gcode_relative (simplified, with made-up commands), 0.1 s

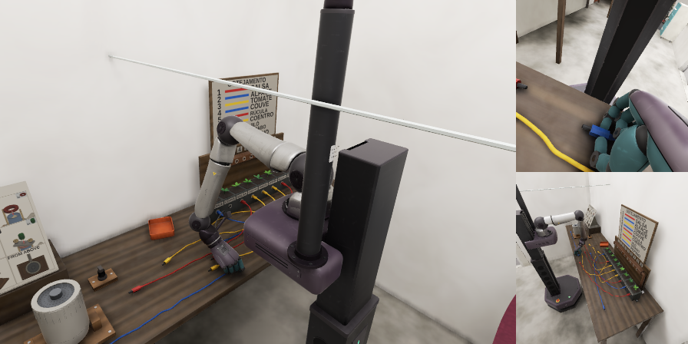R 332 28 -4, 0 -30 -95, -100 -1 0, 2, tips 17 34 106, 19 58 108, 7 44 65, -10 41 58, -21 41 52. Base. Camera -363 619 834, 64 -64 -43, -69 -72 3

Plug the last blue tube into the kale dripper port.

G91 G1 X0.4 Y-0.4 Z4.2 A0.0 B0.0 C0.0 S0.0
